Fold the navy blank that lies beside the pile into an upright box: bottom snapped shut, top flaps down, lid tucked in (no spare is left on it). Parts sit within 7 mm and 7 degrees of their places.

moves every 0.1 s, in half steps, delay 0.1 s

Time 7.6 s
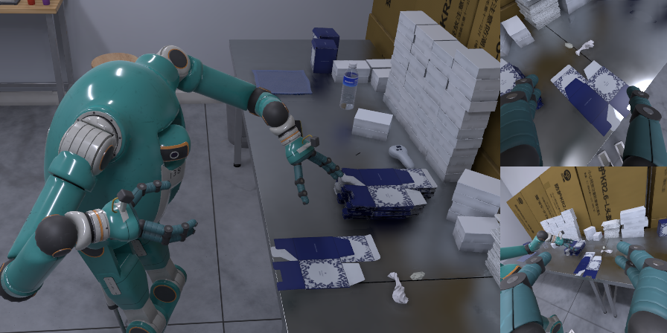C533 R474677479583508555551531420096t500443646i512555647m488555647e387729476 L563733576560570461440508421126t500575645i512426647m488426647e518718669

R528490510531498502500t500506500i500495500m500495500 L539558487502464506500
R528492510531498502500i500495500m500495500 L539558487503464503500
R528492510531496505500t500505500i500495500m500495500 L539560487503464503500e506502449
R525492510531496505500t500503500i500495500m500495500 L539558487501466504500e514482453
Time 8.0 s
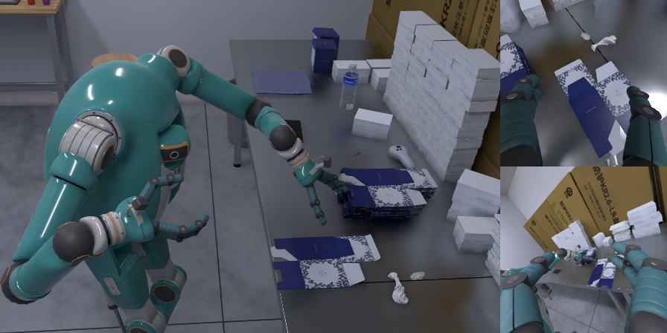C533 R480675481582497558551550430084t500449646i512549647m488549647e390731476 L572746574565573480463507407126t500575645i512426647m488426647e518721657

R525492510532496503500t500505500i500495500m500495500 L539554487501466504500e517472450
R526494509532496503500t500502500i500495500m500495500 L535548488501470504500e514476453
R525496507531496505500t500502500i500496500m500496500 L527540492501476504500e510482459
R512496505518498503500t500502500 L514522495e504490478
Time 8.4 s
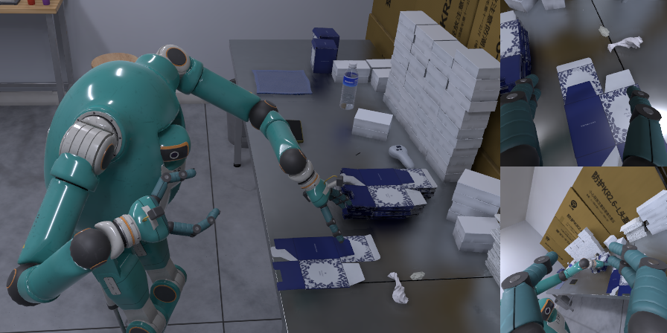C533 R486673483580485558551567446075t500452646i512544647m488544647e393733477 L580757572565575495485507401126t500575645i512426647m488426647e521716647

R503498503t500503500 L504504499500496500500e502494493
R500500500500500500500t500504500
Rt500506500i500494500m500494500
Rt500502500i500497500m500497500 L504502499
